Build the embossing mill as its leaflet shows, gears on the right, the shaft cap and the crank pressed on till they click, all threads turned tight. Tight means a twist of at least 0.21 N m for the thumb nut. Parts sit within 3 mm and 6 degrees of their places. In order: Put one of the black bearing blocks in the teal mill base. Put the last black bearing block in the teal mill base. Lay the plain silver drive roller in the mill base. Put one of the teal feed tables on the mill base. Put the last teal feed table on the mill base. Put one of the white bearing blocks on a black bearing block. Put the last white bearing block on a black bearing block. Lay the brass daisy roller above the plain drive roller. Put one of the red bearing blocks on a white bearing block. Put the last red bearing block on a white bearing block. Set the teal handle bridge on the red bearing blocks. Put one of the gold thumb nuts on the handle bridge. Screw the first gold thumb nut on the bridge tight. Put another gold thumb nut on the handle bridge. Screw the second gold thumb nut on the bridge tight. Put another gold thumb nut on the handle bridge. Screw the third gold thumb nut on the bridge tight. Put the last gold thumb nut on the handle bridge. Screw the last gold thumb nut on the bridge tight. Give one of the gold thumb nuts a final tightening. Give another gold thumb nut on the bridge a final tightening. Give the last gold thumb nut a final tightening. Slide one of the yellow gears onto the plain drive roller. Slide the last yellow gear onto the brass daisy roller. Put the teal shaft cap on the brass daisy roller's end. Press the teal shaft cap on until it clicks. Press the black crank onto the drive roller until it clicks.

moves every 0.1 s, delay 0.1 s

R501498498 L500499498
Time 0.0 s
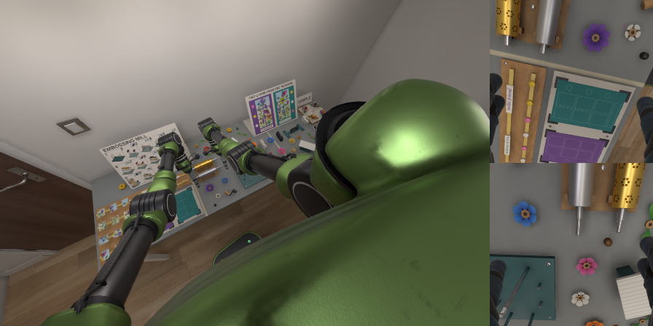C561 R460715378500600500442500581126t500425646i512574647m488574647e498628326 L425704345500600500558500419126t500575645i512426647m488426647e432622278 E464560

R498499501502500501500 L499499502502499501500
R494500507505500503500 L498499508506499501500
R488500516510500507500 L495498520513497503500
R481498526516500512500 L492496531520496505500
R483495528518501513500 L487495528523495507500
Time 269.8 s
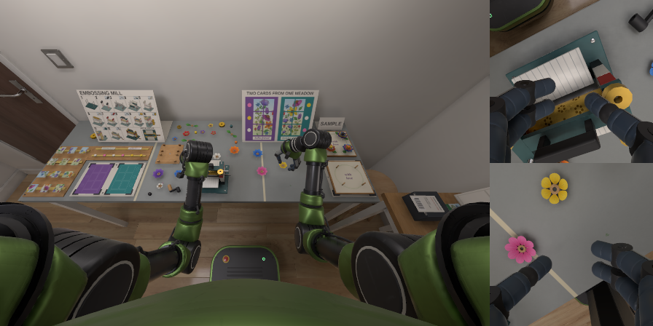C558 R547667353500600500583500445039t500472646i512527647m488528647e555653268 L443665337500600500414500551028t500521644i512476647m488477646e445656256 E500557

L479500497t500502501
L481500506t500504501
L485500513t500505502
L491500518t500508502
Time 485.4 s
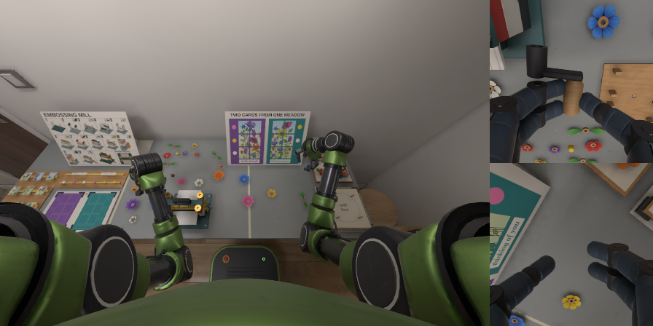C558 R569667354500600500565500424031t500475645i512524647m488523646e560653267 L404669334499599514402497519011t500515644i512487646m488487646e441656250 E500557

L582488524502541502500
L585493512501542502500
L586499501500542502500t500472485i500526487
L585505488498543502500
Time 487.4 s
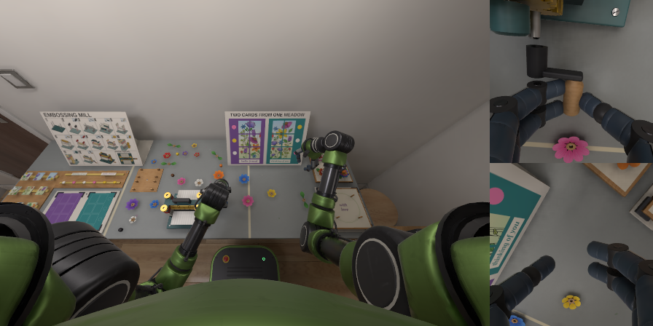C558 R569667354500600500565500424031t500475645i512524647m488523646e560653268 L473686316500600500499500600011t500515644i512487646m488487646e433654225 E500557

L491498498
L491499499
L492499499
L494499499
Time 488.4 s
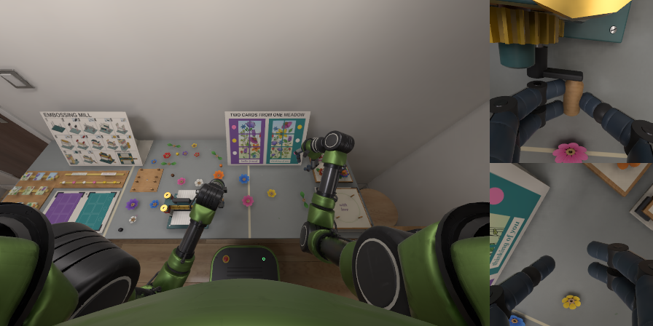C558 R569667354500600500565500424031t500475645i512524647m488523646e560653268 L469686316500600500499500600011t500515644i512487646m488487646e433654223 E500557

L491499499
L491499499
L491500499
L490500499
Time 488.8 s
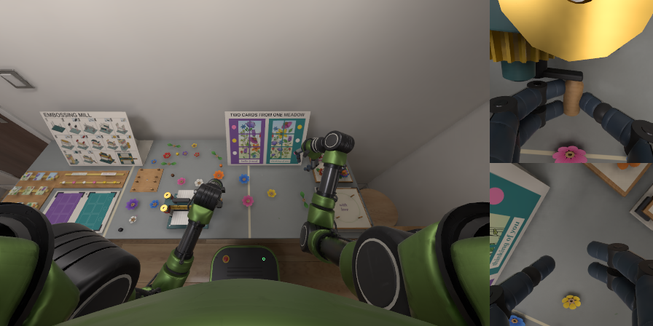C558 R569667354500600500565500424031t500475645i512524647m488523646e560653268 L467686316501600500499500600011t500515644i512487646m488487646e433654222 E500557

L488500499
L487500499
L486500498
L485500498t500471484i500525487m500522489
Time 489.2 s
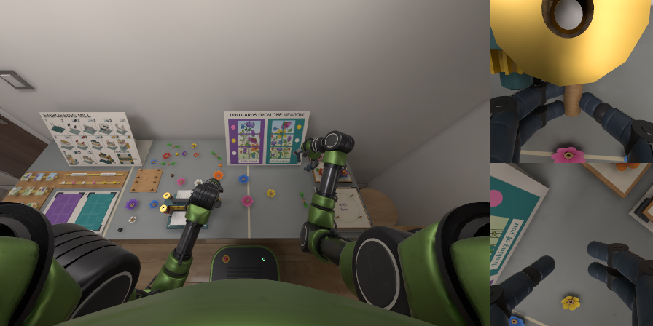C558 R568667354500600500565500424031t500475645i512524647m488523646e559653267 L464686316502600500499500600011t500515644i512487646m488488645e433653220 E500557

L485500497
L485501497
hold
L486501497
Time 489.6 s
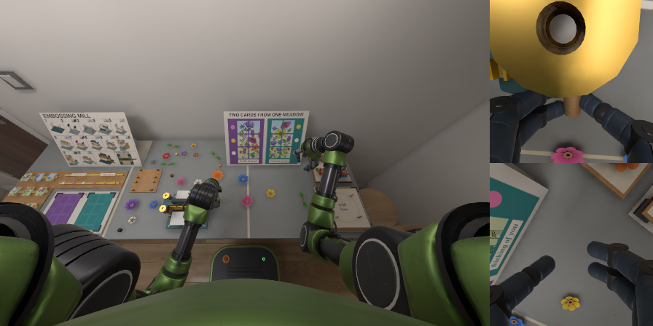C558 R568667354500600500565500424031t500475645i512524647m488523646e558653267 L463686316502600500499500600011t500515644i512487646m488488645e432653220 E500557

hold
hold
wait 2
L488501497
L491501497
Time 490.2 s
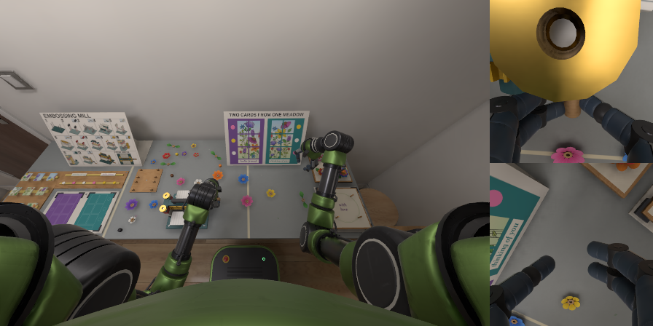C558 R568667354500600500565500424031t500475645i512524647m488523646e558653267 L463686316503600500499500600011t500515644i512487646m488488645e432653220 E500557

L495501497
L500501497
L504501497
L507500497
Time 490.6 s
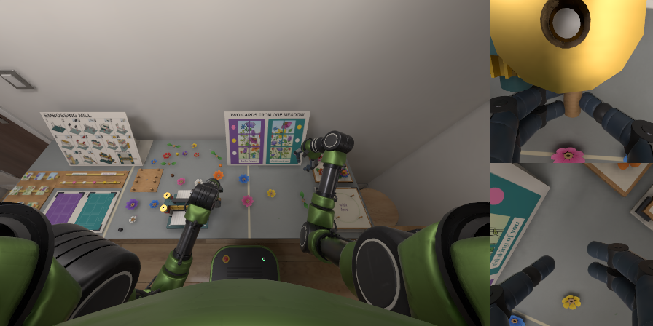C558 R568667354500600500565500424031t500475645i512524647m488523646e559653267 L466686316501600500499500600011t500515644i512487646m488488645e433654221 E500557

L507500498
L507500499
hold
hold
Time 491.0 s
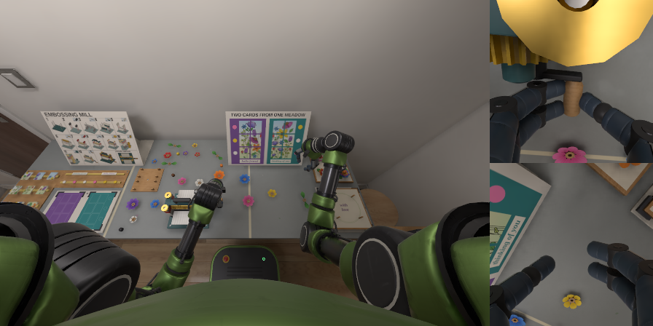C558 R569667354500600500565500424031t500475645i512524647m488523646e560653268 L468686316500600500499500600011t500515644i512487646m488487645e433654223 E500557

hold
hold
L502499500500500499500
L500499499
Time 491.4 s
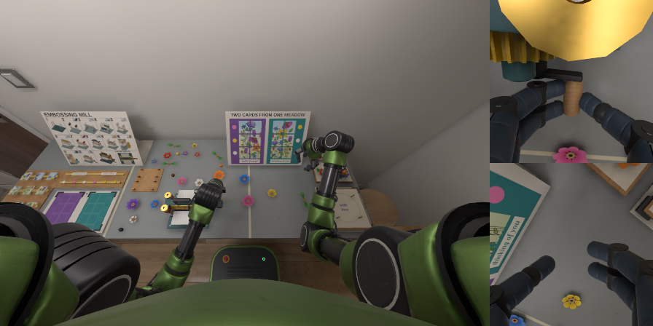C558 R569667354500600500565500424031t500475645i512524647m488523646e560653268 L468686316500600500500500600011t500515644i512487646m488487645e434654223 E500557

hold
hold
hold
hold
Lt500478489i500519491m500518492
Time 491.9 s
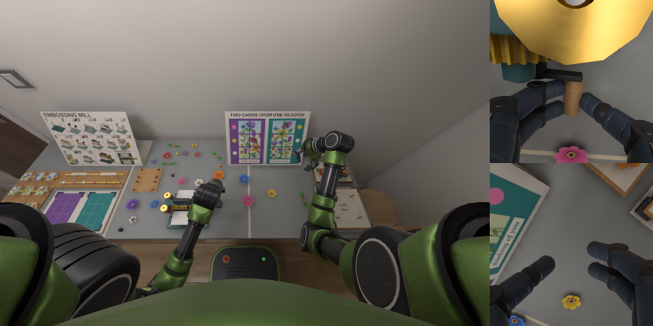C558 R569667354500600500565500424031t500475645i512524647m488523646e560653268 L467686315501600499500501600012t500516644i512487647m488487646e433654222 E500557

Lt500492497i500507498m500506498
Lt500501500i500499500m500499500
Lt500502500i500498500m500498500
Lt500503500i500497500m500497500
Lt500503500i500497500m500497500
hold
Li500495500m500496500
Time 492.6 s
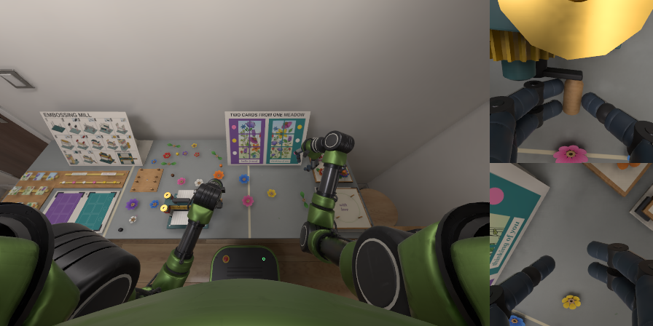C558 R569667354500600500565500424031t500475645i512524647m488523646e560653268 L467686315501600500500500600019t500519644i512483647m488483646e433654222 E500557

Lt500501501
L500497499t500502501m500497501
L500495499m500498501
L500490497
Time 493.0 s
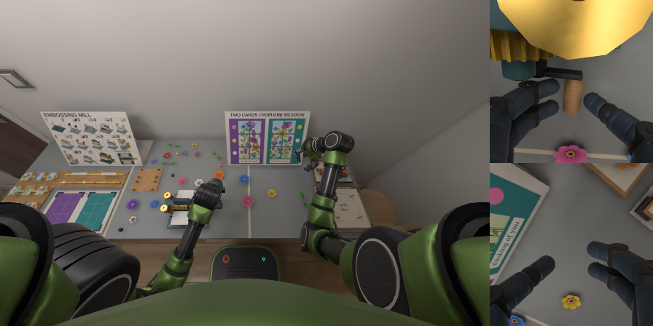C558 R569667354500600500565500424031t500475645i512524647m488523646e560653268 L467685315501600500499500600025t500522645i512479647m488480647e433654222 E500557

L499488494m500499500
L499489490
L500492488
L500499490
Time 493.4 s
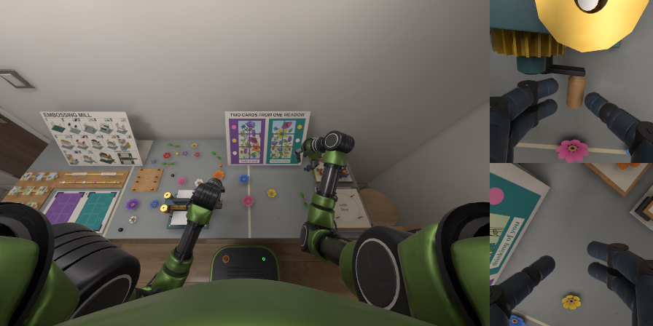C558 R569667354500600500565500424031t500475645i512524647m488523646e560653268 L467682314501600500499500600026t500522645i512479647m488479647e432653221 E500557

L500505494
L500512498
L500516500
L500518500t500501500
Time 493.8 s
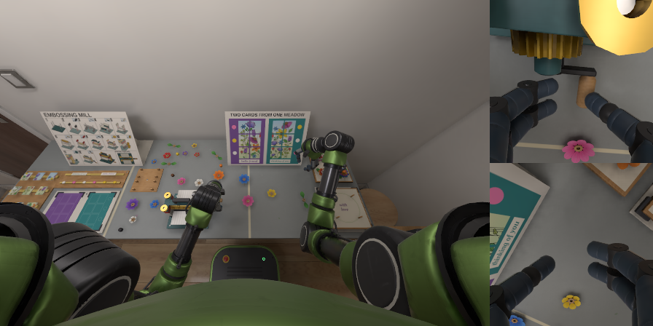C558 R569667354500600500565500424031t500475645i512524647m488523646e560653268 L467684312501600500500500600026t500522645i512479647m488479647e431653220 E500557

L500518498
L500517496
L500516493
L499513490
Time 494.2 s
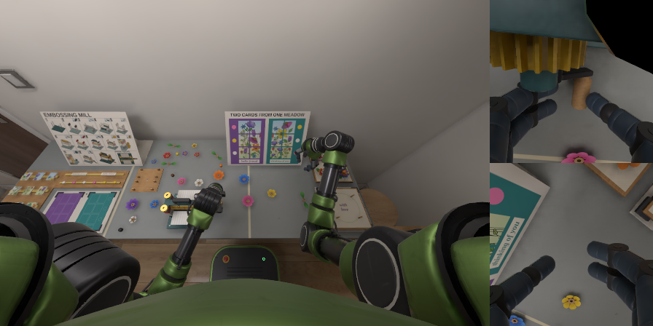C558 R569667354500600500565500424031t500475645i512524647m488523646e560653268 L468691311501600499499501600027t500523645i512479647m488479647e430652218 E500557

L499509487
L500505485
L500501485t500499500
L500500488
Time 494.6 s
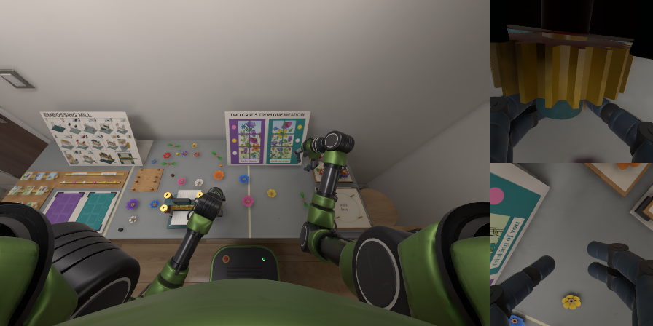C558 R569667354500600500565500424031t500475645i512524647m488523646e560653268 L468693307501600500500500600028t500523645i512479647m488479647e427651214 E500557

L500499492
hold
hold
L499499496503498501500
